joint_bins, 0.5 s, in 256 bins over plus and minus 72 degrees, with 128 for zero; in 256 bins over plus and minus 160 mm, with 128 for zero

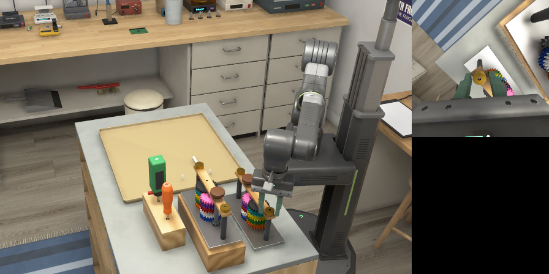R joints -69 46 53 1 81 -2, 318 559 127, 0 0 -100, 94 -33 0, 35. Torso joints 393. Base. Camera 657 1629 1084, -12 -83 -55, -99 12 3

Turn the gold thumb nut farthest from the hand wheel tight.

128 128 128 128 128 29 81 128 128 128 128
